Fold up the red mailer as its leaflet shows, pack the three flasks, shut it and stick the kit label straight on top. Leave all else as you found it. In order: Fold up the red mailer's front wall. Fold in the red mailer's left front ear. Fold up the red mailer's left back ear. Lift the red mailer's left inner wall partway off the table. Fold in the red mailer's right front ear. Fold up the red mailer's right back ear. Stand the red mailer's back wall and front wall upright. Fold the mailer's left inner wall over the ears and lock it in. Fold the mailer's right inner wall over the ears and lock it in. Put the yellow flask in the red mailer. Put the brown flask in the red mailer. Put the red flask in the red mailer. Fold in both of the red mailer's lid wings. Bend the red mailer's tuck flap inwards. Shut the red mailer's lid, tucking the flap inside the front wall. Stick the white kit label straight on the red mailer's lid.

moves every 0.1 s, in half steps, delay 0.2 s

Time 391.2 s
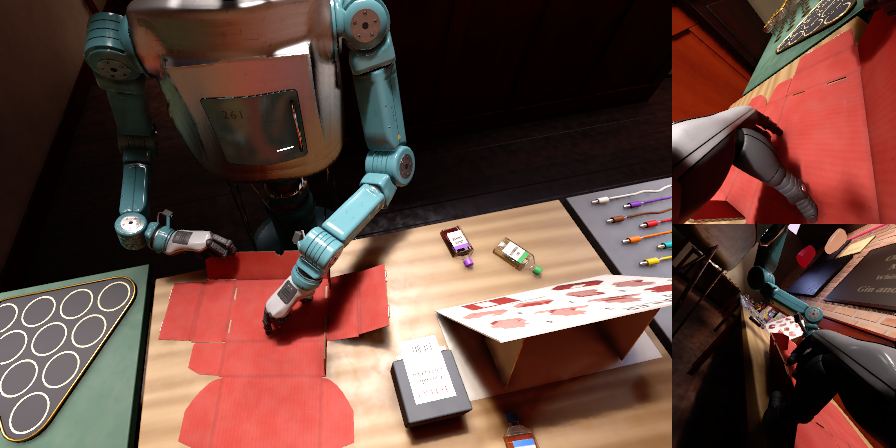C555 R422694359556582490581443486030t516516607i516578607m506544575e359659431 L462701323497600497574504567075t515518619i516399625m506456574e523658398

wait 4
R497484476500488500500
R499468452500478500500
R511464437500476500500
R528472438501480502500
R548482452501484513500 Lt499498501
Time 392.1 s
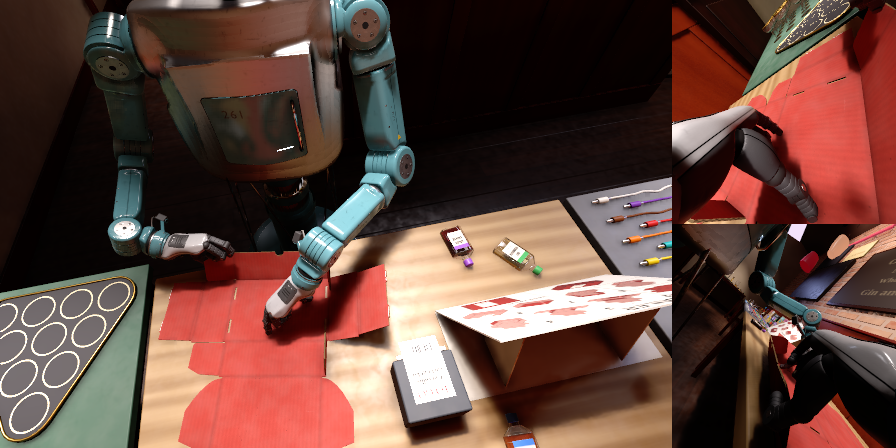C555 R422690353557582496582443494031t516515607i516578607m506544575e358660418 L462701323497600497574504567075t515518619i516399625m506456574e523658398

R566496470499488526500
R573512486497494534500
R572526496499498538500
R566536504499502538500
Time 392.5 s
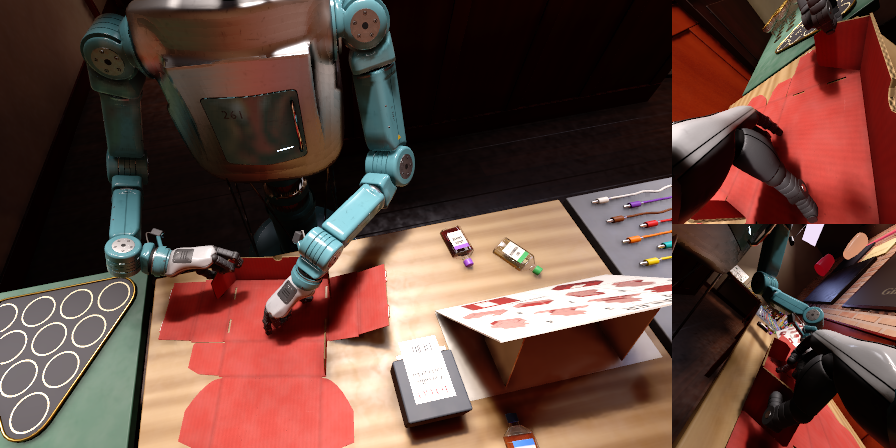C555 R433687345546589502589454503031t516515607i516578607m506544575e362660403 L462701323497600497574504567075t515518619i516399625m506456574e523658398

R558542511498502536500
R542544519499500533500t500501499
R527540521499500529500
R514524512
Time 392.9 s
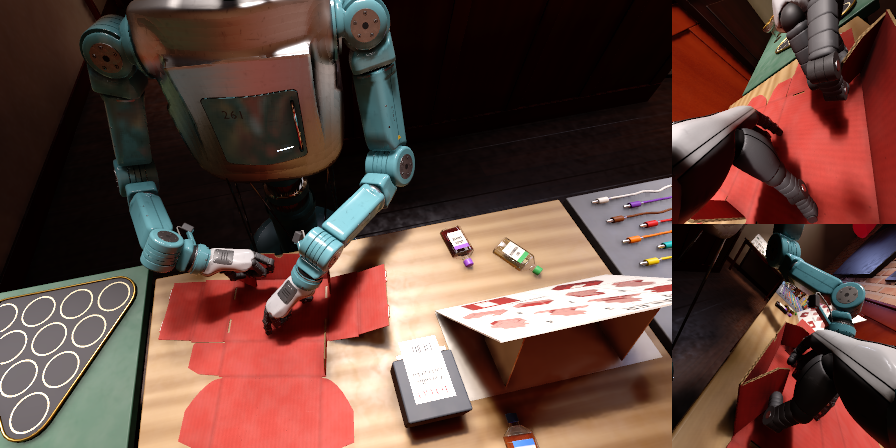C555 R446697347517598501598482503031t516516607i516578607m506544575e370662398 L462701323497600497574504567075t515518619i516399625m506456574e523658398

R505510504500500504500
Rt501499500
R498502492501500497500
R482494462500502488500e495498491
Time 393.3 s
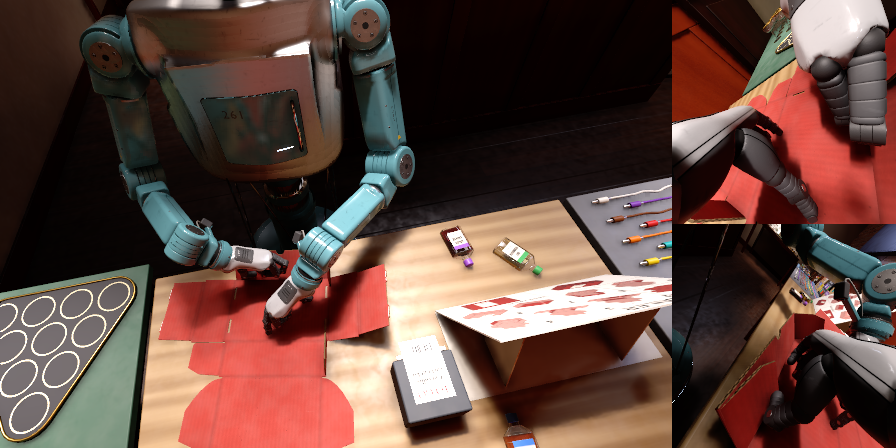C555 R447699349510599500599490504030t515517607i516578607m506544575e372662397 L462701323497600497574504567075t515518619i516399625m506456574e523658398

R461488428501504478500e489492478 Li501511503
R450486413499510479500
R447488413500516488500
R445492417501518497500 Li501511502
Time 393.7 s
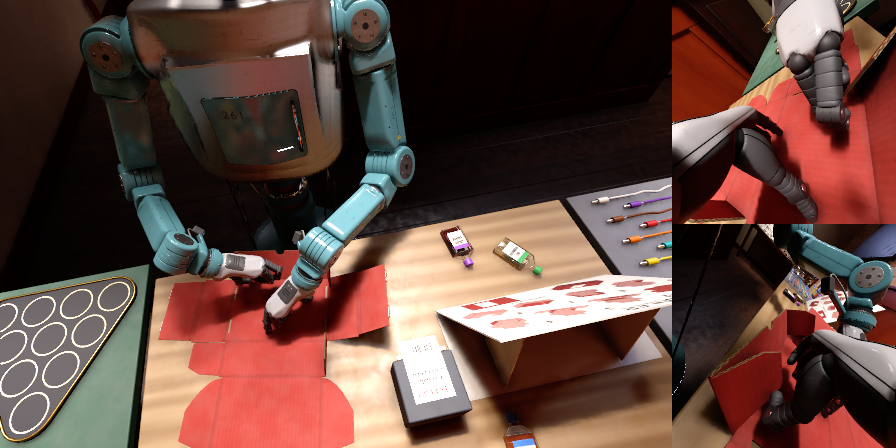C555 R441697337522598500598478500030t516516607i516578607m506544575e370660393 L462701323497600497574504567075t515518619i516399625m506456574e523658398

R441496419499520503500
R438500421500518507500
R438502421501518509500
R439506422502520508500
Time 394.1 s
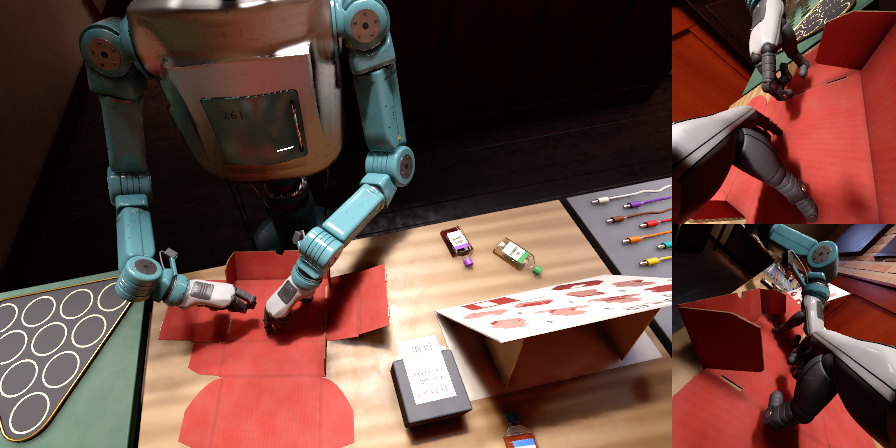C555 R430696322522598497597478488030t516516607i516578607m506544575e368657386 L462701323497600497574504567075t514518619i515399625m506456574e523658398

R443516425501520506500
R450530432500518504500
R460540445500516504500
R476530468
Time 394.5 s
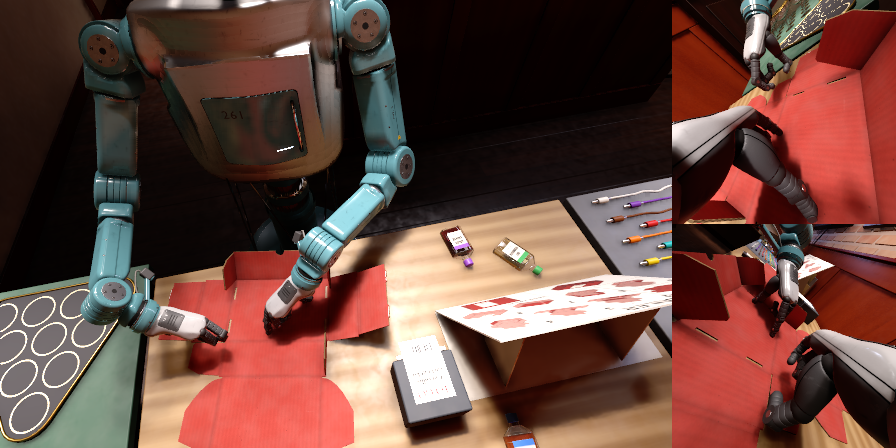C555 R416699304516599496595483473030t516516607i516578607m506544575e368652378 L462701323497600497574504567075t514518619i515399625m506456574e523658398

hold
hold
Lt500498501
hold
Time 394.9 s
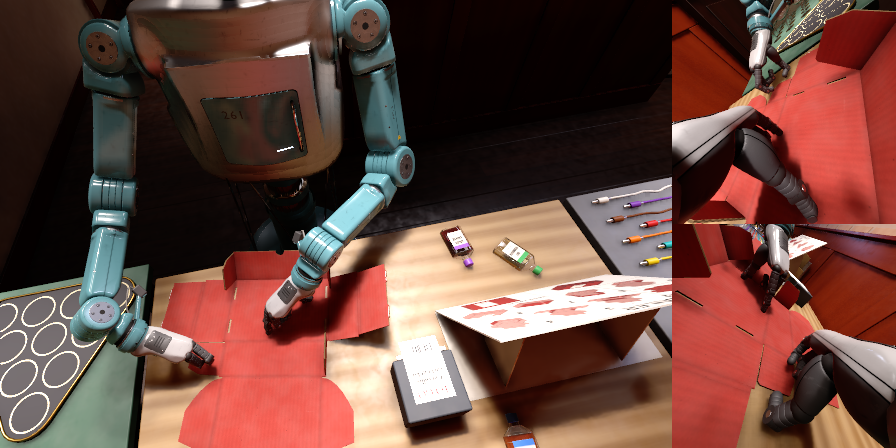C555 R413703301515599495594484470030t516516607i516578607m506544575e369651375 L462701323497600497574504567075t514518619i515399625m506456574e523658398

hold
R502502499
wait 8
Li502511503
hold
Li502511502
hold
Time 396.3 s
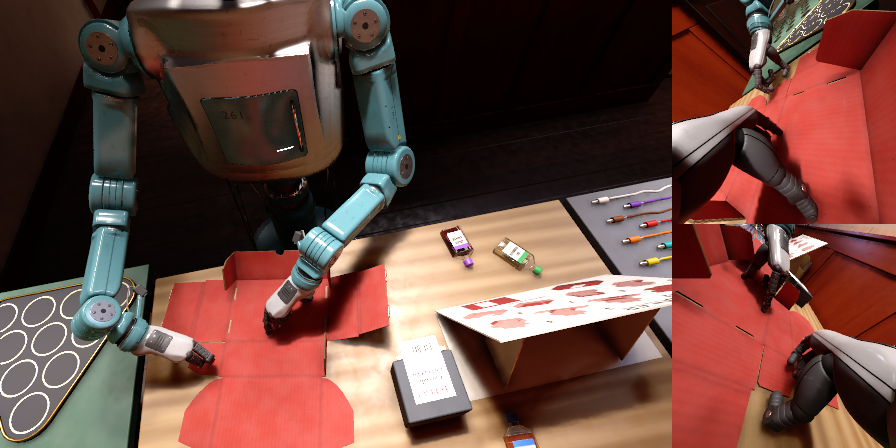C555 R413703301515599495594484470030t516516607i516578607m506544575e369651376 L462701323497600497574504567075t515518619i515399625m506456574e523658398

Li502510502
hold
Li502511503
hold
hold
